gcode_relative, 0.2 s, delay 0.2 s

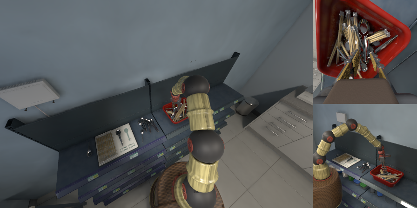R 697 -167 111, 13 -20 -97, 70 71 -6, 38. Base. Camera 58 174 957, 65 -13 -75, -20 -98 0

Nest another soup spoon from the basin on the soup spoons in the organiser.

G91 G1 X0.0 Y0.0 Z0.0 A0.0 B0.0 C0.0 S23.2
